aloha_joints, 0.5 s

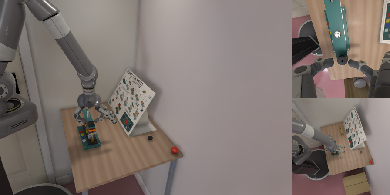R joints 24 15 -14 136 -3 34 -10, 341 -224 936, -1 -1 -100, 74 -68 0, 38, tips 0 -32 158, 30 124 157, 0 29 160, -30 124 157. Torso joints 788. Base. Camera -228 -884 1543, 77 45 -46, 54 -84 9
[0.426, 0.266, -0.250, 2.380, -0.050, 0.594, -0.167, 0.25, 0.000, -0.032, 0.158, 0.030, 0.124, 0.157, 0.000, 0.029, 0.160, -0.030, 0.124, 0.157, 0.788, 0.000, 0.000, 0.000]

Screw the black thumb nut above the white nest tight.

[0.464, 0.333, -0.199, 2.276, -0.204, 0.860, -0.497, 0.25, 0.000, -0.032, 0.158, 0.030, 0.125, 0.156, 0.000, 0.029, 0.160, -0.030, 0.124, 0.157, 0.788, 0.000, 0.000, 0.000]
